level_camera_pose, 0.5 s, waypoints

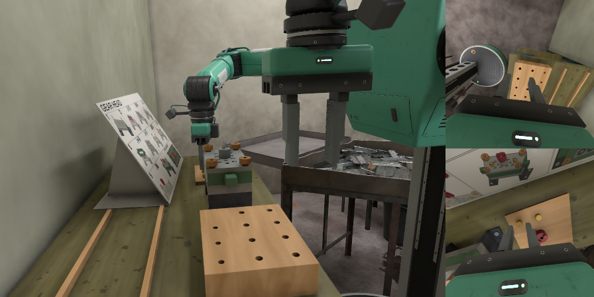R -61 247 824, 0 100 0, 7 0 100, 27. L 104 97 349, 0 100 0, -99 1 -10, 39. Camera 1141, -1 24 97, 100 4 0
R485562456500600500507500600027 L526524337500600500401501490039

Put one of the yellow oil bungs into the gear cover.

R485568456500600500507500600027 L526524337501600500401501490039
